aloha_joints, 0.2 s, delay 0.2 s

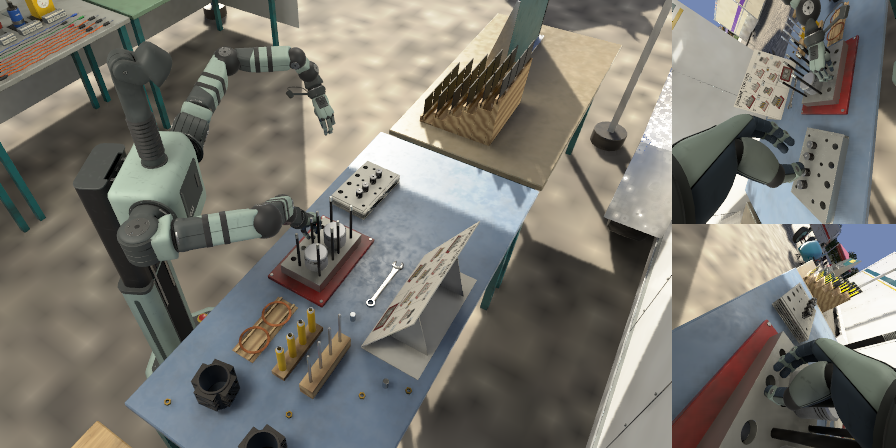R joints 92 -14 54 85 29 26 -52, 426 172 73, 10 -5 -99, 58 82 2, 20, tips 12 23 104, 19 55 105, 5 56 105, -8 34 50. L joints 156 73 18 80 54 -45 -140, 452 478 281, 13 5 -99, -49 87 -2, 23, tips 13 -21 104, 20 -57 106, 6 -57 105, -8 -34 55. Torso joints 800. Base. Camera 619 -1018 1428, -6 67 -74, 100 8 -1
[2.717, 1.281, 0.317, 1.397, 0.942, -0.778, -2.441, 0.29, 0.013, -0.021, 0.104, 0.020, -0.057, 0.106, 0.006, -0.057, 0.105, -0.008, -0.034, 0.055, 1.605, -0.239, 0.936, 1.490, 0.507, 0.452, -0.901, 0.25, 0.012, 0.023, 0.104, 0.019, 0.055, 0.105, 0.005, 0.056, 0.105, -0.008, 0.034, 0.050, 0.800, 0.000, 0.000, 0.000]

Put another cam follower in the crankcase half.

[2.718, 1.281, 0.317, 1.397, 0.943, -0.778, -2.441, 0.29, 0.012, -0.021, 0.104, 0.020, -0.057, 0.106, 0.006, -0.056, 0.105, -0.008, -0.034, 0.055, 1.624, -0.236, 0.950, 1.505, 0.523, 0.446, -0.889, 0.28, 0.012, 0.022, 0.104, 0.019, 0.056, 0.105, 0.005, 0.057, 0.105, -0.008, 0.034, 0.055, 0.800, 0.000, 0.000, 0.000]
